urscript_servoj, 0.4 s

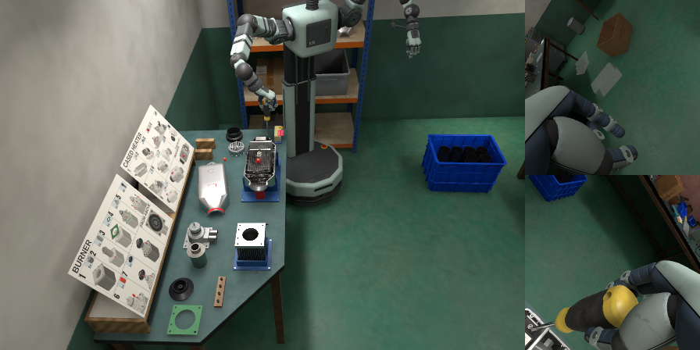R joints 138 43 -11 62 -29 -67 -77, 520 -457 1129, 0 -9 -100, 42 91 -8, 22, tips 12 20 104, 20 58 106, 5 52 104, -8 36 47. L joints 170 20 -24 121 -13 -16 -42, 455 329 1151, -1 1 -100, -95 30 1, 5, tips 13 -26 104, 13 -52 106, 5 -36 63, -9 -34 56. Torso joints 821. Base. Camera 1854 -951 2060, -70 23 -68, 38 92 -7
servoj([2.4101, 0.7439, -0.1938, 1.0793, -0.5079, -1.1775, -1.3518]) # right
rq_move(184) # right
set_thumb([0.012, 0.020, 0.104]) # right
set_index([0.020, 0.058, 0.106]) # right
set_middle([0.005, 0.052, 0.104]) # right
set_ring([-0.008, 0.036, 0.047]) # right
servoj([2.9672, 0.3413, -0.4198, 2.1066, -0.2328, -0.2744, -0.7359]) # left
rq_move(239) # left
set_thumb([0.013, -0.026, 0.104]) # left
set_index([0.013, -0.052, 0.106]) # left
set_middle([0.005, -0.036, 0.063]) # left
set_ring([-0.009, -0.034, 0.056]) # left
set_torso([0.821])
set_base([0.000, 0.000, 0.0000])

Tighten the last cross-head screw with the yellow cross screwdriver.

servoj([2.4434, 0.7929, -0.2060, 1.1115, -0.5437, -1.1276, -1.3830]) # right
rq_move(232) # right
set_thumb([0.014, 0.041, 0.097]) # right
set_index([0.018, 0.042, 0.101]) # right
set_middle([0.005, 0.048, 0.102]) # right
rq_move(238) # left
set_thumb([0.013, -0.026, 0.105]) # left
set_index([0.013, -0.052, 0.105]) # left
set_middle([0.005, -0.037, 0.063]) # left
set_base([0.000, 0.000, -0.0002])
